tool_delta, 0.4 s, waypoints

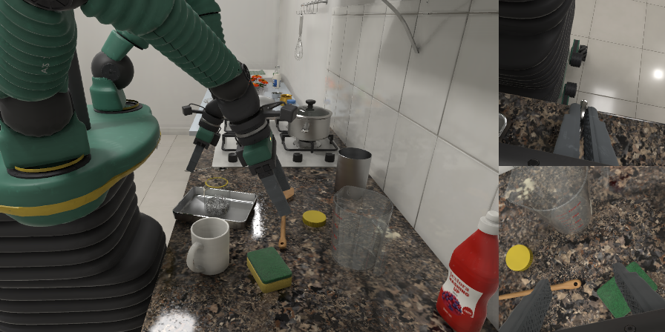R 73 338 602, 42 91 4, -8 8 -99, 76. L -181 441 976, -41 91 -2, 0 3 100, 7. Base. Camera 496, 0 41 91, 100 -1 0

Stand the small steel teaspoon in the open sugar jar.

R500500500500500500500 L500446444547510469493 B500500500
